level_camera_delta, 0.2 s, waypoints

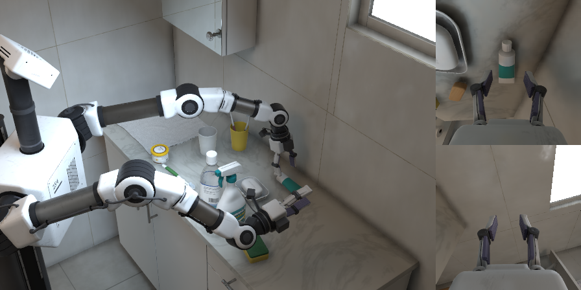R 238 1042 1185, 83 -15 53, -2 -97 -23, 45. L 241 1274 1607, 19 97 -12, 78 -8 62, 62. Camera 1346, 0 59 81, 100 0 0

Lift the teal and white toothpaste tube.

R500500500 L502531501498498502500
